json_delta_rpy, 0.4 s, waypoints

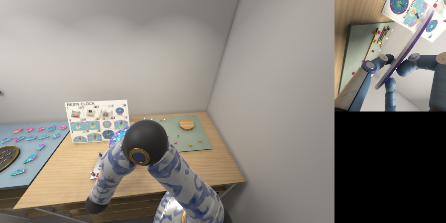R 382 340 142, 93 -9 -36, 36 -3 93, 10, tips 0 0 147, 16 10 108, -17 10 109. Base. Camera 25 143 705, 77 -8 -64, -10 -99 0

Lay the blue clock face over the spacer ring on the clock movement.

{"arm": {"position": {"x": -45.3, "y": 83.0, "z": -7.1}, "rotation": {"roll": -0.1, "pitch": -0.9, "yaw": 4.4}, "grip": 0.13, "thumb": {"thumb_x": 0.0, "thumb_y": 13.3, "thumb_z": -8.6}, "index": {"index_x": 0.6, "index_y": -1.6, "index_z": 1.1}, "middle": {"middle_x": -0.6, "middle_y": -1.1, "middle_z": 1.1}}, "base": {"forward": 0.1, "left": 0.0, "turn_left": 0.0}}
